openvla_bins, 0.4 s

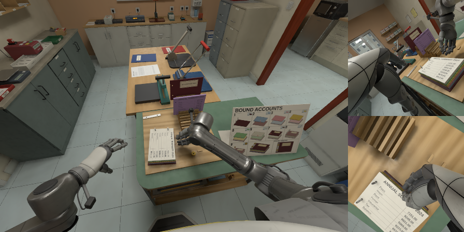R 13 127 750, -83 36 43, 55 35 76, 10, tips 20 58 126, 24 82 135, 7 87 139, -12 79 131. L -241 177 566, 16 28 95, -32 92 -22, 104, tips 9 10 133, 25 -112 135, 6 -113 135, -11 -113 131. Base. Head -10 48. Camera 1603, 0 -67 -74

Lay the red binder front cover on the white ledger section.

145 73 111 164 125 71 39 126 122 132 128 127 127 128 125 126 128 129 128 129 128 128 128 128 128 255 128 128 128 128 128 128 128 128 128 128 128 128 128 128 128 128 128
